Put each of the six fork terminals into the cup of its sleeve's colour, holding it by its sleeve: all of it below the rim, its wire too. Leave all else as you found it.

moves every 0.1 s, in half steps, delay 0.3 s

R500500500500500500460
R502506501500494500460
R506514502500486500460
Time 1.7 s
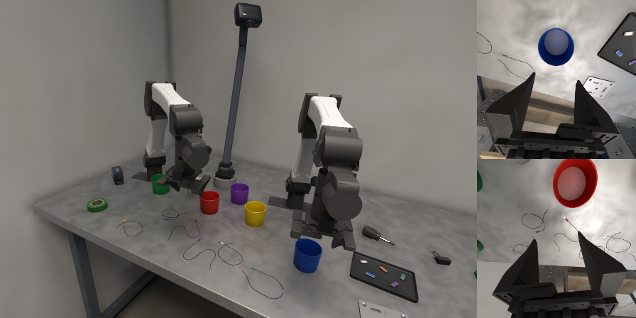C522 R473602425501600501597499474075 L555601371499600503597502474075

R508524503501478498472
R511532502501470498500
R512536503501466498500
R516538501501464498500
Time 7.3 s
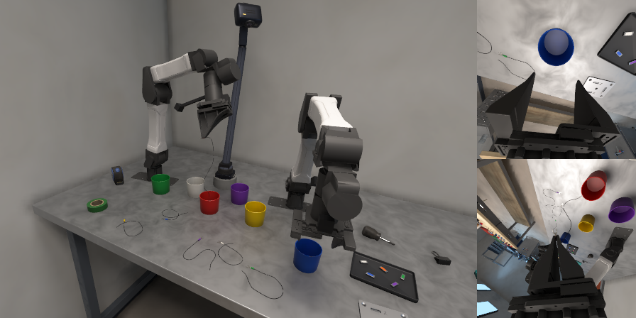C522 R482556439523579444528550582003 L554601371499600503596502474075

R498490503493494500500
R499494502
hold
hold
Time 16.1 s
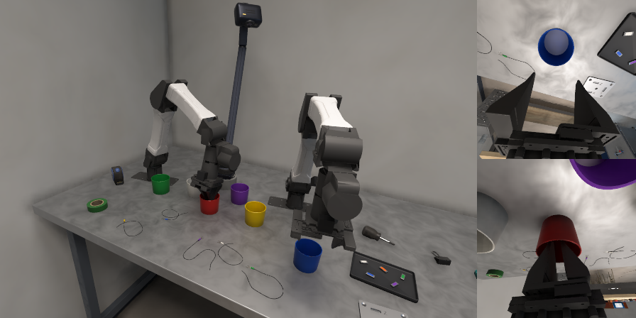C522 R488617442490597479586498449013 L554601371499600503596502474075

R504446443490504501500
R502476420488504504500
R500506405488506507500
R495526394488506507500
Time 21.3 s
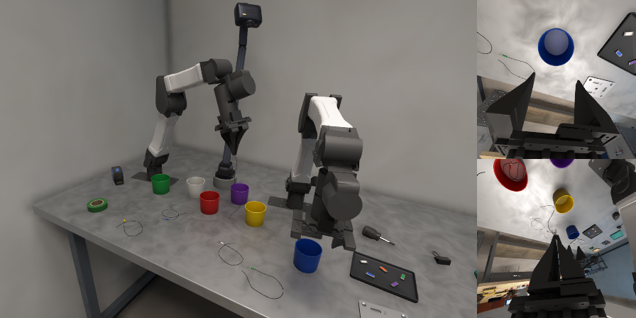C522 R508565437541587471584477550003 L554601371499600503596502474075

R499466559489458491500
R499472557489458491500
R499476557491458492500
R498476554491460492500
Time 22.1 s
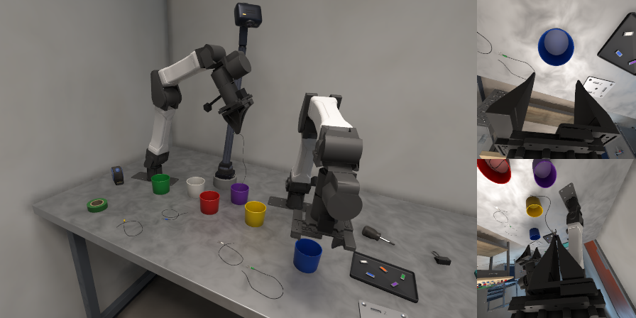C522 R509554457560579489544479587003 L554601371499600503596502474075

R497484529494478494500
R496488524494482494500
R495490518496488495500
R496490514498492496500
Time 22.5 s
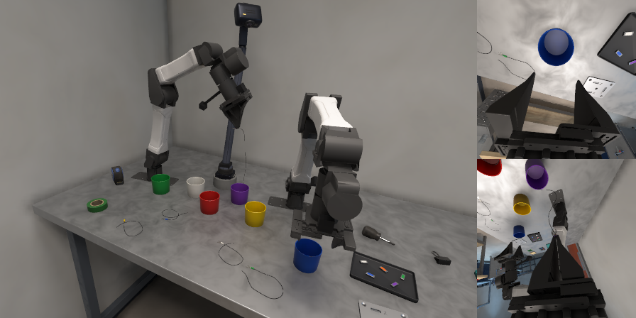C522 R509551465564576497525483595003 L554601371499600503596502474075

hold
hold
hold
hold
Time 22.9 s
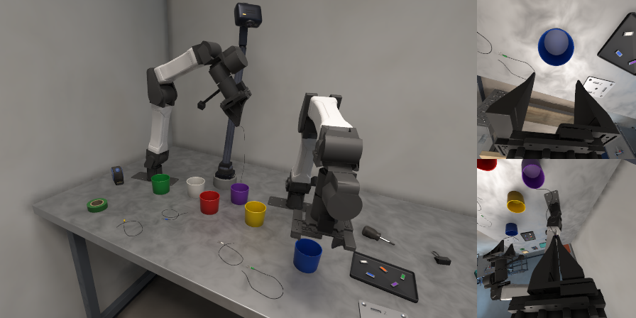C522 R509551466565576499521484596003 L554601371499600503597502474075

hold
hold
hold
hold
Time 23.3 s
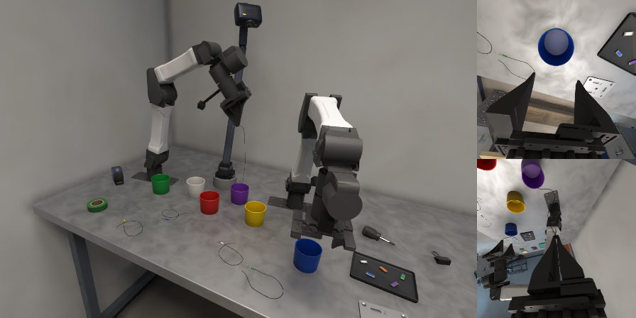C522 R509551466565576499521484596003 L554601371499600503596502474075

hold
hold
hold
R497502508
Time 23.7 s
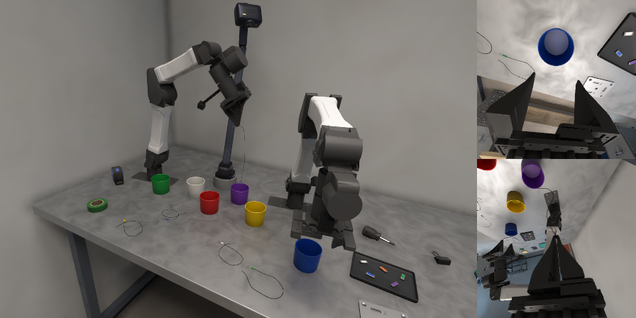C522 R509551466565576499521484596003 L554601371499600503596502474075

R497514508
R495530508
R497542505
R502550497494490501500
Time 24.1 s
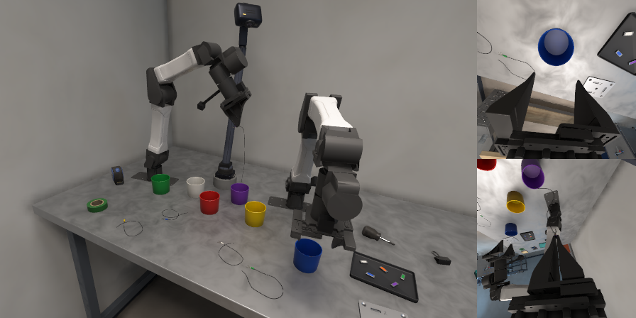C522 R509552467565576499521484596003 L554601371499600503596502474075

R508552484492484504500
R510550471487476508500
R511554457486470515500
R506562458486468517500
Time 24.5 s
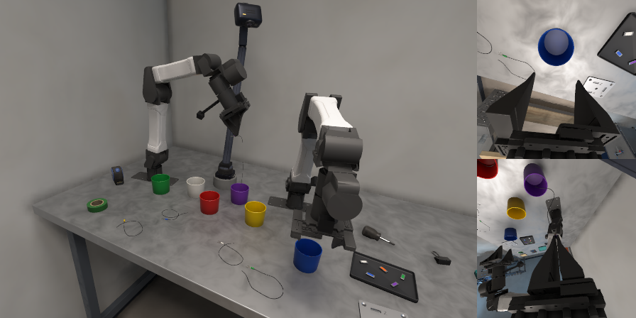C522 R509562465564577500515488598003 L554601371499600503596502474075

R498560470488466518500
R487548487488464514500
R482544498491462513500
R477546502491462513500
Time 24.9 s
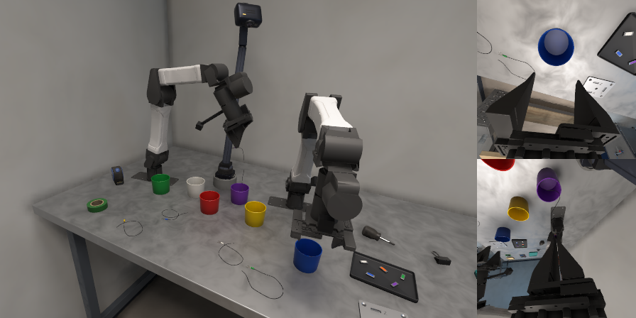C522 R510571458556583504497498600003 L554601371499600503596502474075

R477548502493462514500
R477552502494462513500
R480550501495462511500
R481550500495462511500
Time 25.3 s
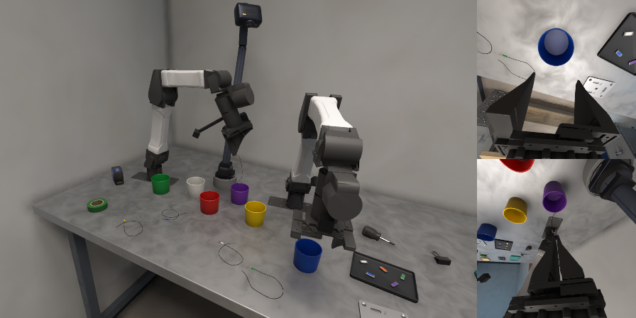C522 R506579458548587511468505595003 L554601371499600503596502474075

R484546499495462508500
R486550500496460509500
R487554498497460508500
R489552498500460507500
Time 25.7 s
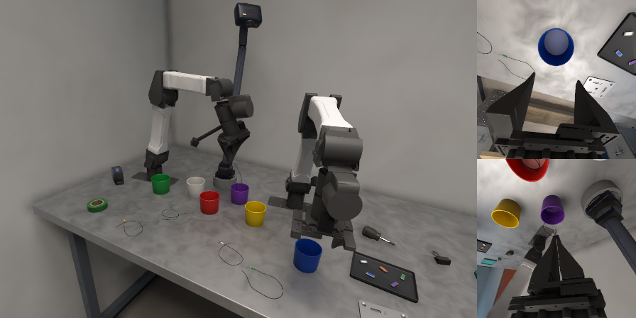C522 R504585458541590516448509585003 L554601371499600503596502474075

R489550498498460506500
R493550496499460504500
R493550496501460506500
R496552495502460504500
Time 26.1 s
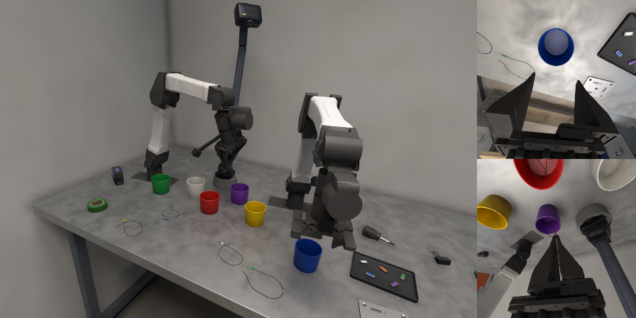C522 R503594457533592523426509567003 L554601371499600503597502474075

R501550498502460504500
R514542504503462502500
R529534510504464501500
R543524514504464498500
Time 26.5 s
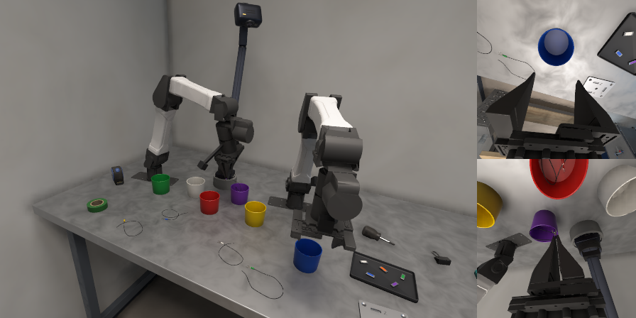C522 R503601456525592530411510544003 L554601371499600503596502474075

R552520522502464497500
R550524523502468497500
R538530518502476497500
R526540512502482497500
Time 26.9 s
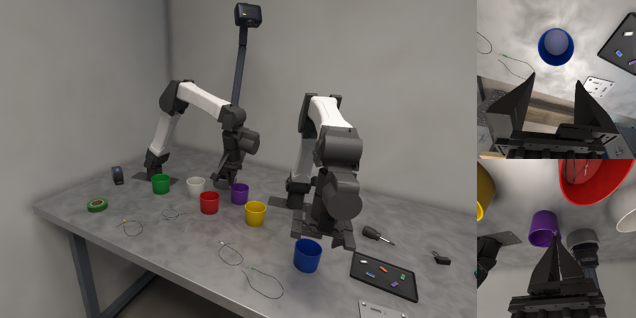C522 R510607458518592536403510522003 L554601371499600503597502474075

R518544509503484499500
R511548509503486499500
R505548511503490502500
R502536508
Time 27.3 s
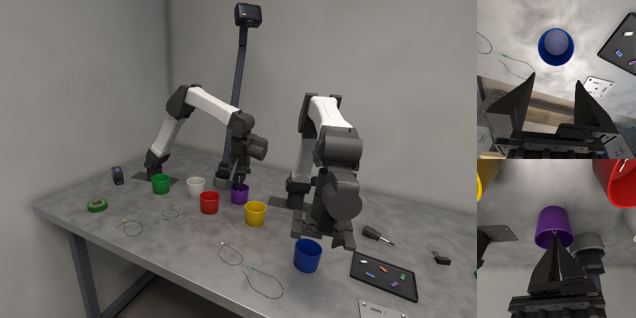C522 R515613460514591538401512509003 L554601371499600503596502474075

R500522507503496502500
hold
hold
R501514506502496501510
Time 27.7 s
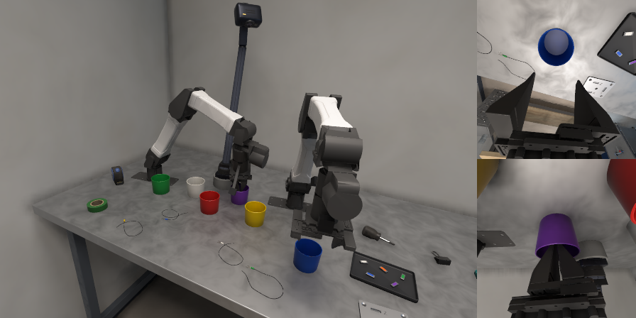C522 R516617460513591539401512506003 L554601371499600503596502474075

hold
R499516504
hold
R501504506
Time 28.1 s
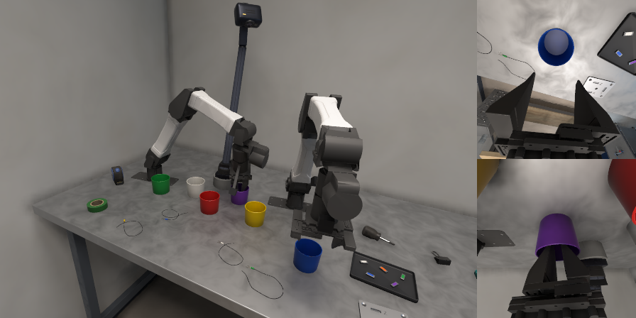C522 R516617460513591539401512506013 L554601371499600503596502474075

R504482505502498501500
R506460499501500498500
R507442493499504497500
R503444485499512502500
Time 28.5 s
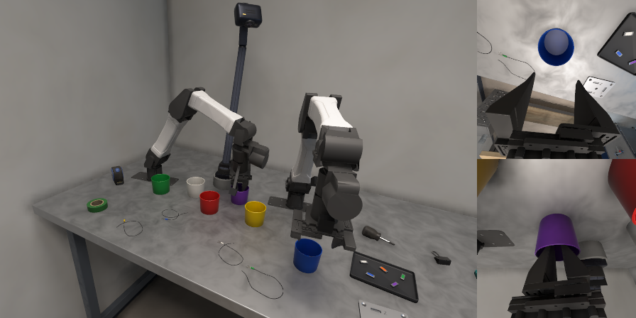C522 R515615460512591539401511506013 L554601371499600503596502474075

R499456473499520504500
R494472458498530506500
R491486448496538509500
R492496447496540509500
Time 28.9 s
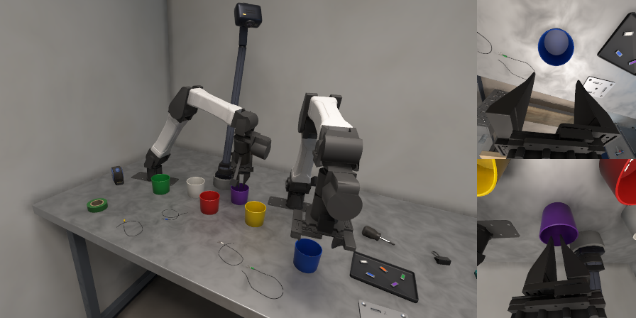C522 R516607458515591538401511512013 L554601371499600503596502474075

R494500448497540508500
R495502446498542506500
R499504444497542505500
R500508442496542502500
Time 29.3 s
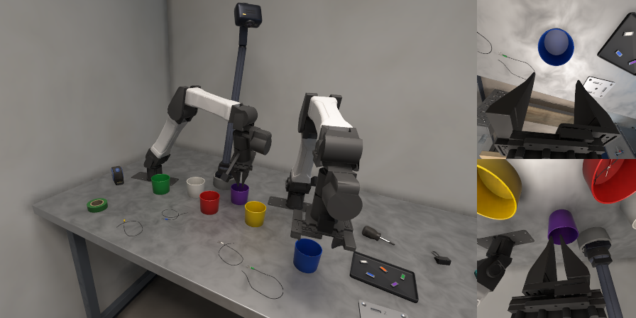C522 R514604449520593532407507536013 L554601371499600503596502474075

R499510444496542502500
R496512445499540502500
R494514443499540502500
R492516442499542502500
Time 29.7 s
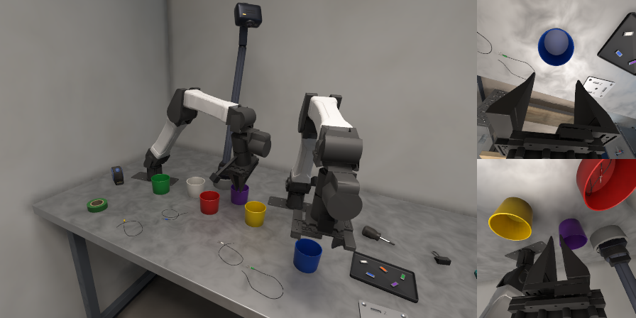C522 R513605438526594523422506563013 L554601371499600503597502474075

R493516445499542502500
R495516446499542502500
R495514446499542502500
R494514448500542500500
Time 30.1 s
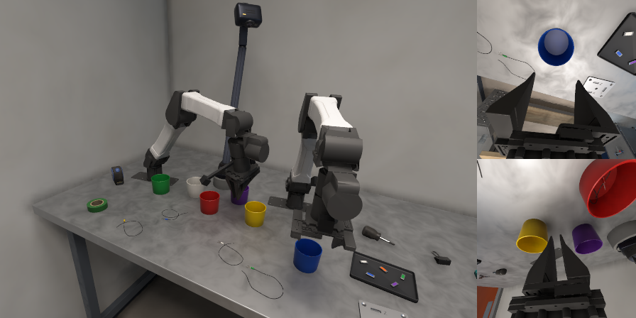C522 R511607430530594517439505579013 L554601371499600503596502474075

R492516450498542499500
R491516448498542499500
R490518450501542498500
R487518451501540498500
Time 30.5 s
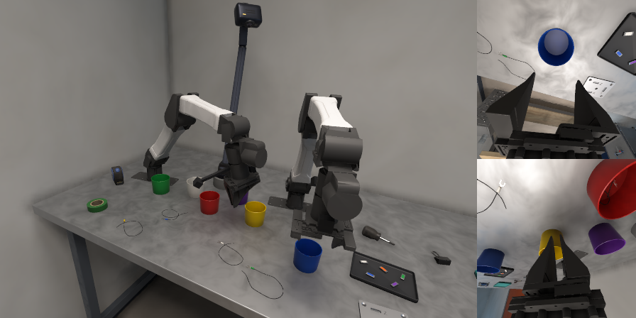C522 R509609422533594509462504593013 L554601371499600503597502474075

R488516449501542498500
R488514449501542496500
R490512450501542496500
R488512449501542496500
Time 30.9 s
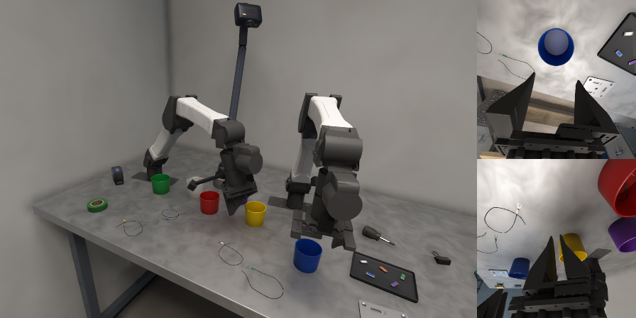C522 R506611413535593500492503600013 L554601371499600503596502474075

R487512451502542497500
R485510450502542497500
R488508449502540494500
R489508455500536493500
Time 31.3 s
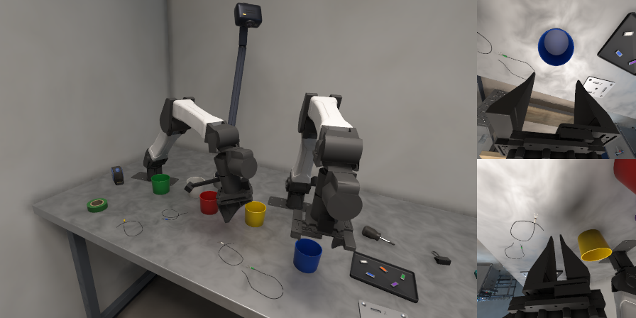C522 R504612406537593492515502599013 L554601371499600503596502474075

R491508463501530496500
R493510474499522497500
hold
R498510489
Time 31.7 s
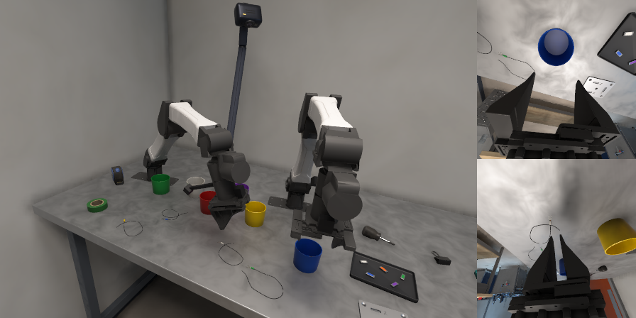C522 R502612398538591485538500593013 L554601371499600503597502474075

hold
hold
R496534495503506502500
R499558494505510503500
R498570496
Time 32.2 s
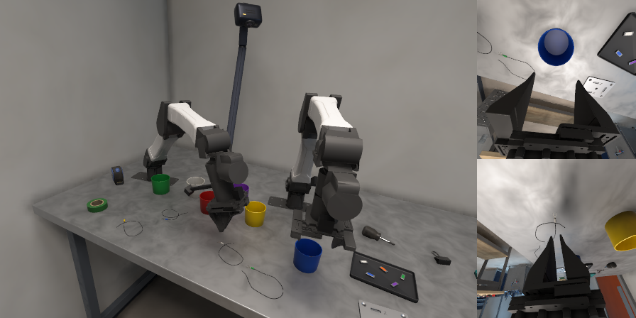C522 R502612397539591483541500591013 L554601371499600503596502474075

R494566498
R493560500502504504500
R494552501
R494538501
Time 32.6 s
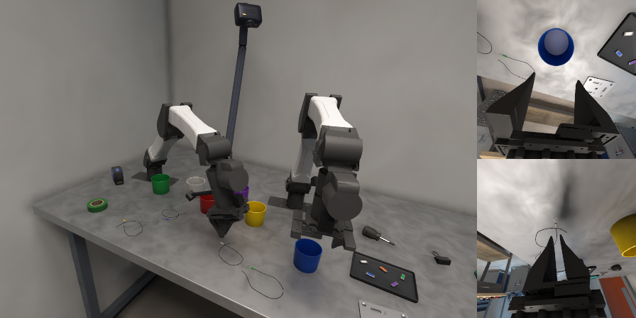C522 R503619396538591483544499590013 L554601371499600503596502474075

hold
hold
R493528503505502503487
hold
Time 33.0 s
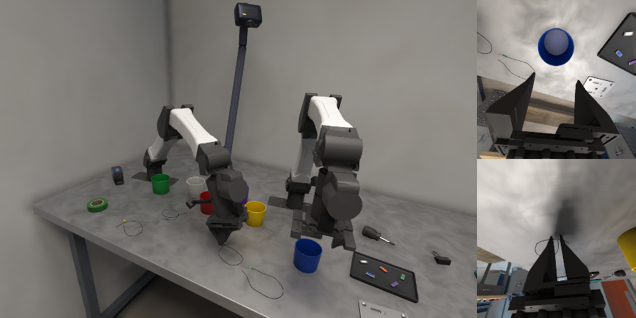C522 R503624396538591482545499590013 L554601371499600503596502474075

hold
hold
R495528504
hold
